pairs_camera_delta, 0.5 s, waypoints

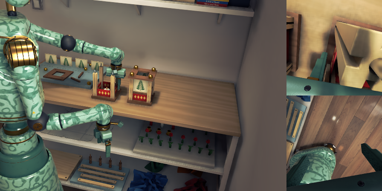R -200 262 1415, -6 88 47, 46 44 -77, 110. L -172 -55 1751, -7 88 46, -98 -15 14, 30. Base. Camera 1625, 6 -88 -47

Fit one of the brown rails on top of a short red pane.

R: position x=+0 y=+0 z=+0 | L: position x=-4 y=-117 z=-51 rotation rx=+0.0 ry=+0.0 rz=-0.1 | base forward=+0 left=+0 turn_left=+0.0
